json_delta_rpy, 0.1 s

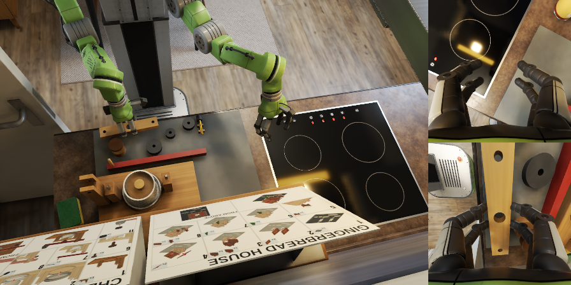R 416 -81 60, 13 6 -99, 99 7 14, 34, tips 19 -25 146, 18 25 146, -18 25 146, -18 -26 146. L 555 418 148, 40 18 -90, 43 -90 0, 61, tips 18 39 147, 18 -38 147, -18 -39 147, -18 38 147. Base. Camera 934 41 1057, -37 16 -91, 20 97 9

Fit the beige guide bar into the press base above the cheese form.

{"right": {"position": {"x": 4.9, "y": 0.7, "z": 17.5}, "rotation": {"roll": -0.1, "pitch": -2.3, "yaw": -0.2}, "grip": 0.15}}
